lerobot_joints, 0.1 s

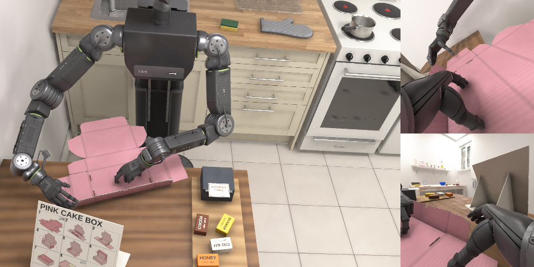R joints 31 46 -33 58 124 -64 -47, 538 -285 874, -15 69 -71, 86 45 25, 81, tips 13 -13 102, 18 89 104, 3 89 105, -11 90 102, -23 86 87. L joints 32 12 -57 92 48 -63 -11, 421 -94 835, -11 -8 -99, -37 93 -3, 77, tips 13 4 104, 20 -86 105, 6 -85 106, -8 -34 56, -18 -32 50. Torso joints 770. Base. Camera 1424 28 2148, -69 9 -72, 2 99 10
{"right_j1.pos": 31.3, "right_j2.pos": 45.6, "right_j3.pos": -33.1, "right_j4.pos": 58.4, "right_j5.pos": 123.5, "right_j6.pos": -63.7, "right_j7.pos": -47.1, "right_grip.pos": 100, "right_thumb_x.pos": 12.6, "right_thumb_y.pos": -13.1, "right_thumb_z.pos": 102.1, "right_index_x.pos": 17.9, "right_index_y.pos": 88.9, "right_index_z.pos": 103.8, "right_middle_x.pos": 3.2, "right_middle_y.pos": 89.2, "right_middle_z.pos": 105.0, "right_ring_x.pos": -10.7, "right_ring_y.pos": 89.9, "right_ring_z.pos": 102.1, "right_little_x.pos": -23.0, "right_little_y.pos": 85.7, "right_little_z.pos": 86.9, "left_j1.pos": 32.1, "left_j2.pos": 12.1, "left_j3.pos": -57.3, "left_j4.pos": 92.1, "left_j5.pos": 48.1, "left_j6.pos": -62.7, "left_j7.pos": -10.8, "left_grip.pos": 95, "left_thumb_x.pos": 13.2, "left_thumb_y.pos": 4.0, "left_thumb_z.pos": 104.2, "left_index_x.pos": 19.9, "left_index_y.pos": -85.9, "left_index_z.pos": 105.1, "left_middle_x.pos": 5.6, "left_middle_y.pos": -84.8, "left_middle_z.pos": 105.7, "left_ring_x.pos": -8.0, "left_ring_y.pos": -33.7, "left_ring_z.pos": 55.6, "left_little_x.pos": -18.1, "left_little_y.pos": -32.4, "left_little_z.pos": 50.2, "t1.pos": 770.0, "forward.pos": 0.0, "left.pos": 0.0, "turn_left.pos": 0.0}

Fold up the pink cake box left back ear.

{"right_j1.pos": 26.4, "right_j2.pos": 46.7, "right_j3.pos": -32.6, "right_j4.pos": 63.3, "right_j5.pos": 123.3, "right_j6.pos": -60.0, "right_j7.pos": -46.6, "right_grip.pos": 75, "right_thumb_x.pos": 12.7, "right_thumb_y.pos": 1.1, "right_thumb_z.pos": 104.2, "right_index_x.pos": 17.4, "right_index_y.pos": 82.0, "right_index_z.pos": 105.5, "right_middle_x.pos": 3.2, "right_middle_y.pos": 85.4, "right_middle_z.pos": 105.5, "right_ring_x.pos": -10.7, "right_ring_y.pos": 90.6, "right_ring_z.pos": 101.8, "right_little_x.pos": -23.7, "right_little_y.pos": 88.1, "right_little_z.pos": 85.1, "left_j1.pos": 32.4, "left_j2.pos": 11.4, "left_j3.pos": -57.9, "left_j4.pos": 90.5, "left_j5.pos": 47.7, "left_j6.pos": -63.3, "left_j7.pos": -10.6, "left_grip.pos": 99, "left_thumb_x.pos": 12.8, "left_thumb_y.pos": 2.7, "left_thumb_z.pos": 104.6, "left_index_x.pos": 19.9, "left_index_y.pos": -85.3, "left_index_z.pos": 104.6, "left_middle_x.pos": 2.9, "left_middle_y.pos": -92.1, "left_middle_z.pos": 106.0, "left_ring_x.pos": -8.0, "left_ring_y.pos": -33.8, "left_ring_z.pos": 55.7, "left_little_x.pos": -18.0, "left_little_y.pos": -32.4, "left_little_z.pos": 50.3, "t1.pos": 769.3, "forward.pos": 0.1, "left.pos": -0.1, "turn_left.pos": 0.0}
